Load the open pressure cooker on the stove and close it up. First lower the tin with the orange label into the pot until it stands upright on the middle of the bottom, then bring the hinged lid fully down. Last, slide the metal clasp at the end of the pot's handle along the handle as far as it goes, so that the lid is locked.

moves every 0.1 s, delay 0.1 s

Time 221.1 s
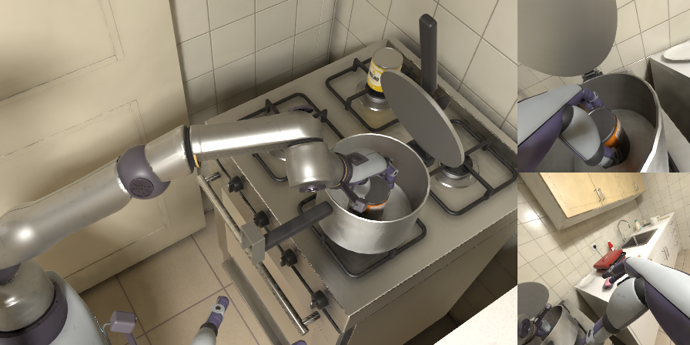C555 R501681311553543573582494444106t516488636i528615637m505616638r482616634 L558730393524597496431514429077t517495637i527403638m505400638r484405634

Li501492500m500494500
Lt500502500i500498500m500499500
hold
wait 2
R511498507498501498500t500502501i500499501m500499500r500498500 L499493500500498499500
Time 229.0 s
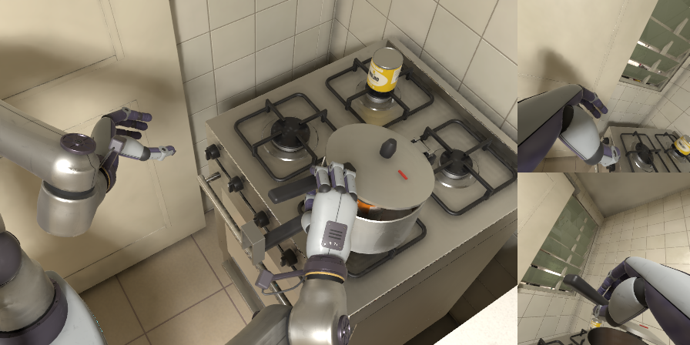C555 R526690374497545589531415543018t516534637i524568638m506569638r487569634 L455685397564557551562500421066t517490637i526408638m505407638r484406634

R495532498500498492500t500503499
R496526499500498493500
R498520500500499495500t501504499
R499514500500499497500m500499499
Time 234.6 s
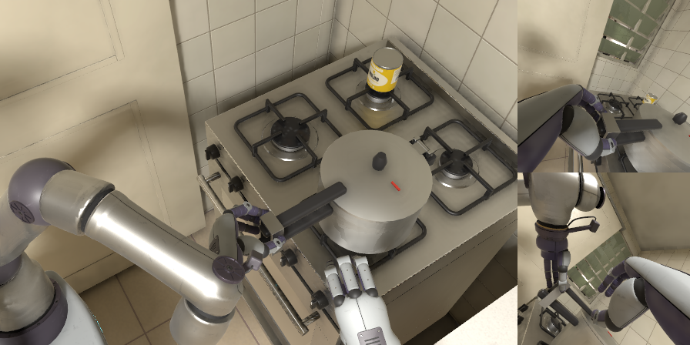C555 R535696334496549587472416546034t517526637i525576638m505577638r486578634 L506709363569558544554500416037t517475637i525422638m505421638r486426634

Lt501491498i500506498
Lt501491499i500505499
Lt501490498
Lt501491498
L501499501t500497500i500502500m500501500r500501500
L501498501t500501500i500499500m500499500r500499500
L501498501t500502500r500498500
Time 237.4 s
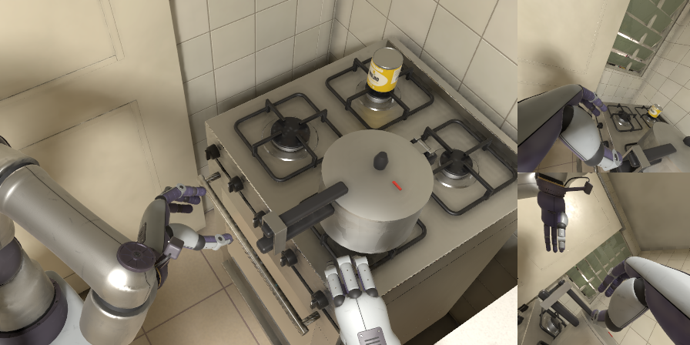C555 R535696334496549587472416546034t517526637i525576638m505577638r486578634 L481690359569557544554500416079t517497637i527401639m505400638r484400634

done
